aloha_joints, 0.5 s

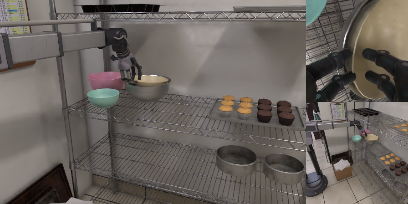R joints -79 159 195 0 -62 0, 232 931 135, 8 46 -88, 17 87 47, 14, tips 19 -14 146, 18 16 147, -18 20 146, -18 -9 145. Torso joints 833. Camera 783 -200 448, -35 88 -32, 93 37 -1
[-1.376, 0.159, 0.195, 0.008, -1.084, 0.000, 0.11, 0.019, -0.014, 0.146, 0.018, 0.016, 0.147, -0.018, 0.020, 0.146, -0.018, -0.009, 0.145, 0.833]

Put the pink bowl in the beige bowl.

[-1.377, 0.138, 0.174, 0.004, -0.858, 0.000, 0.16, 0.019, -0.018, 0.146, 0.018, 0.018, 0.147, -0.018, 0.019, 0.147, -0.018, -0.017, 0.146, 0.833]
